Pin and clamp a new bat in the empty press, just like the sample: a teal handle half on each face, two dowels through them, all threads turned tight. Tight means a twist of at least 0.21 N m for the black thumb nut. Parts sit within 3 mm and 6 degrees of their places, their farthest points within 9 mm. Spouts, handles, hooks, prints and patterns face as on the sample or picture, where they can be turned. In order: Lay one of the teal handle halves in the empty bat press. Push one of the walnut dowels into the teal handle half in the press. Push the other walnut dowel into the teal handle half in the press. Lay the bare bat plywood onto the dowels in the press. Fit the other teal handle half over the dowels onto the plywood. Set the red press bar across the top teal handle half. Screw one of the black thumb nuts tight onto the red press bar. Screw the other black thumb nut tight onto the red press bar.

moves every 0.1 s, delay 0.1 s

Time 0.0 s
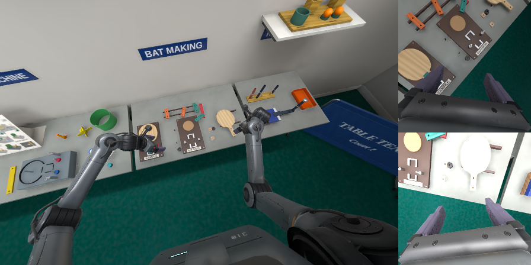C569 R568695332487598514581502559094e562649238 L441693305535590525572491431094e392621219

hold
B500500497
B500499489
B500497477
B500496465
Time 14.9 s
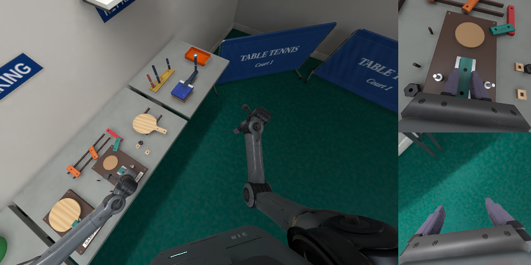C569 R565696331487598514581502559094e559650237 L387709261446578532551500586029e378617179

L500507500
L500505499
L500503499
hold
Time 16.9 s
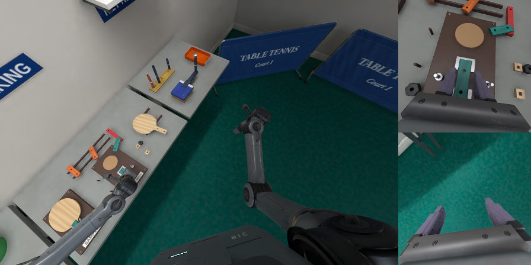C569 R565696331487598514581502559094e559650237 L387706261446578532551500586041e378616179

L497475496500502500500
L493476492499503500500
L487481485499505499500
L481487478499507499500
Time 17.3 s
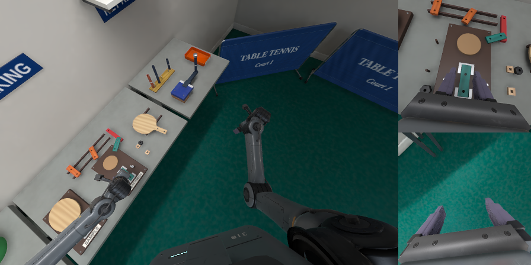C569 R565696331487598514581502559094e559650237 L386695259448578533554500584041e375610173

L476494471499509499500
L474499468499510498500
L475505469499510498500
L479510474499509499500
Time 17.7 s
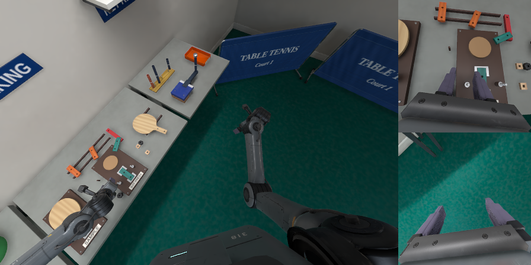C569 R565696331487598514581502559094e559650237 L377693248453580538563500577041e367589168

L485515481499506499500
L491519488499504500500
L496519495500502500500
L499516498
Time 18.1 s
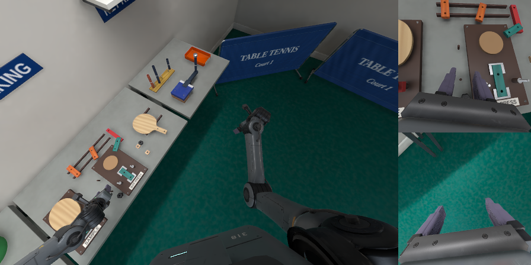C569 R565696331487598514581502559094e559650237 L369700239459581542571500570041e366583168

L500511499
L500506500
L500502500
hold
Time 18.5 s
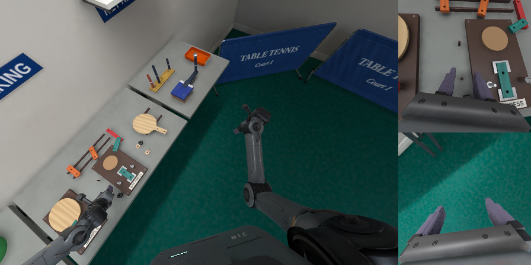C569 R565696331487598514581502559094e559650237 L369705238459581542571500570041e367588166

hold
hold
hold
hold
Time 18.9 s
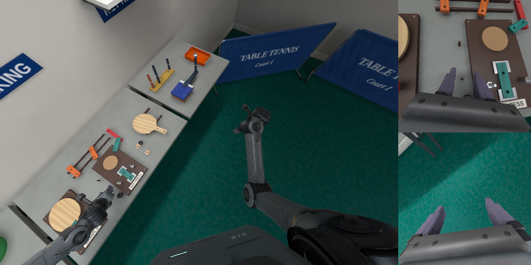C569 R565696331487598514581502559094e559650237 L369705238459581542571500570041e367588166

hold
L499503500500500500483
L499506500
L499510500
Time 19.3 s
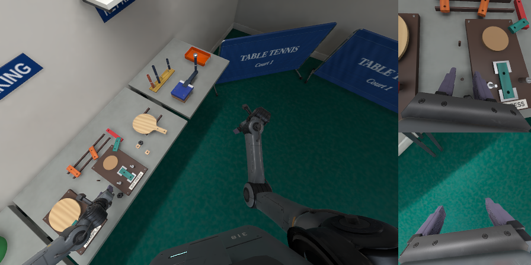C569 R565696331487598514581502559094e559650237 L369705238459581542571500570041e368589166

L499513500
L500513500
L500510500
L500506500
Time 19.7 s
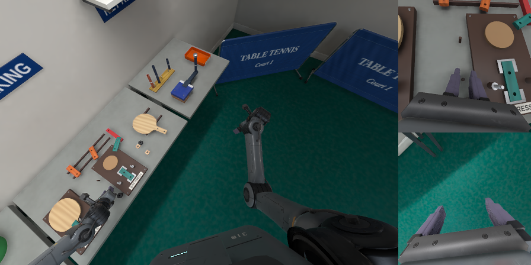C569 R565696331487598514581502559094e559650237 L369711238459581542571500570024e369594165

L500503499
hold
hold
L500500500500500500476
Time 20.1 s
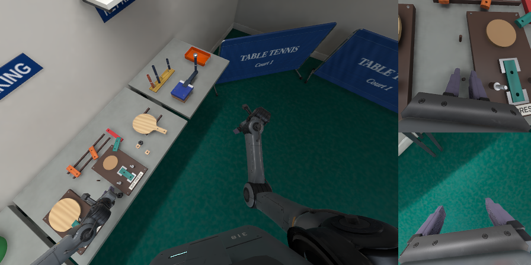C569 R565696331487598514581502559094e559650237 L369712238459581542571500570024e370595165

hold
hold
hold
hold
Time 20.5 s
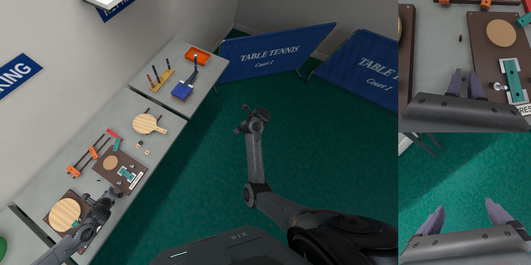C569 R565696331487598514581502559094e559650237 L369712238459581542571500570012e370595165

hold
hold
hold
L500498500
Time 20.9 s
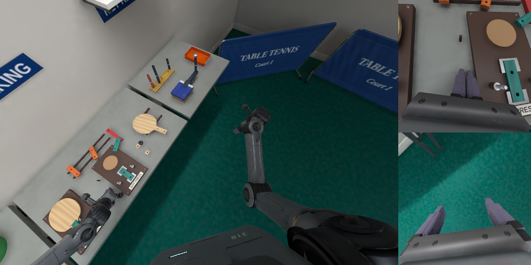C569 R565696331487598514581502559094e559650237 L369712238459581542571500570006e370595165

L500496500
L500491501
L501485501
L502479504
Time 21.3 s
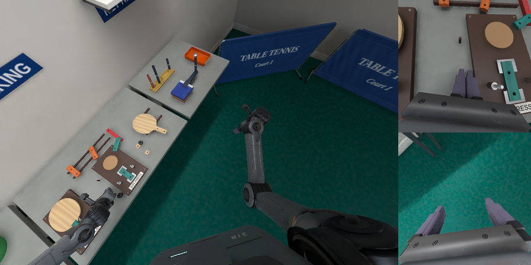C569 R565696331487598514581502559094e559650237 L369709238459581542571500570006e369593165

L504475510499500499500
L509475518498500498500
L514479526498500497500
L518487533498500496500
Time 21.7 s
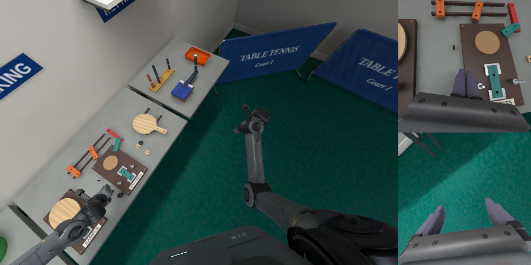C569 R565696331487598514581502559094e559650237 L372698244460582541571500570006e366585168

L520494537498500496500
L520502536498500496500e513542504
L517509531498500497500e515543506
L513513522498500498500
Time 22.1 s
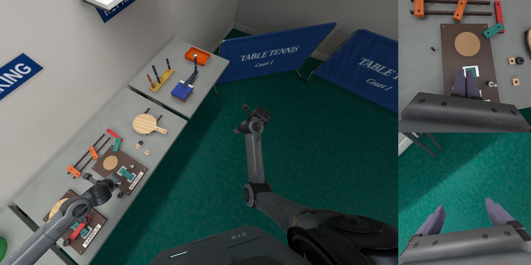C569 R565696331487598514581502559094e559650237 L380697260465586538571497570006e369597170

L508514514499500498500
L504513506
L501510501
L500506500
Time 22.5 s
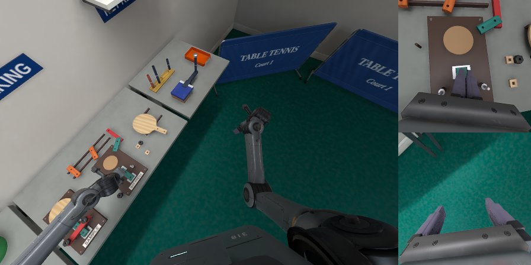C569 R565696331487598514581502559094e558650237 L383703265467587537571497570006e374608173

hold
hold
L500500500
hold
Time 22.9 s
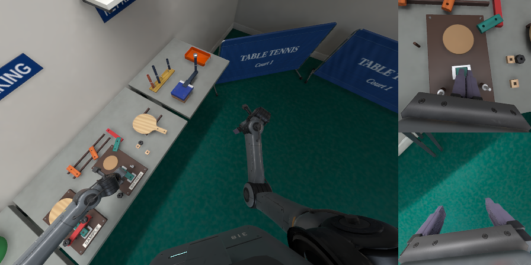C569 R565696331487598514581502559094e558650237 L383704265467587537571497570006e374609173

hold
hold
hold
hold
